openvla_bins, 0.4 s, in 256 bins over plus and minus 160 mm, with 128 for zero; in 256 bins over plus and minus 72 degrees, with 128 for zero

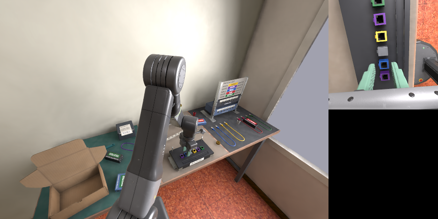R 133 256 797, 0 82 57, 41 52 -75, 32. Base. Camera 731, 0 -82 -57

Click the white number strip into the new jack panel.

125 73 132 128 126 127 74 128 128 128
